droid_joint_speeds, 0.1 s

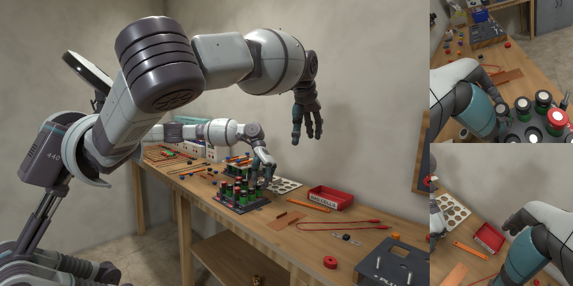R joints 59 119 -21 103 115 -55 2, 583 -637 312, 0 0 -100, 100 0 0, 119, tips 21 -14 152, 30 130 154, 6 130 155. L joints 120 -13 -86 60 119 -66 -28, 601 -444 80, -33 3 -94, 17 99 -2, 12, tips 22 -36 153, 23 -82 155, 9 -56 79. Torso joints 341. Base. Camera -193 -966 464, 70 69 -20, 70 -72 -3

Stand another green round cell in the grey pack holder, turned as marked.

[-0.01, 0.00, 0.01, 0.00, 0.00, 0.00, 0.00, 0.00, 0.000, 0.000, 0.000, 0.000, 0.000, 0.000, 0.000, 0.000, 0.000, -0.02, 0.01, 0.00, 0.00, -0.01, 0.00, -0.02, 1.00, 0.000, 0.000, 0.000, 0.000, 0.000, 0.000, 0.000, 0.000, 0.000, 0.000, 0.000, 0.000, 0.00]
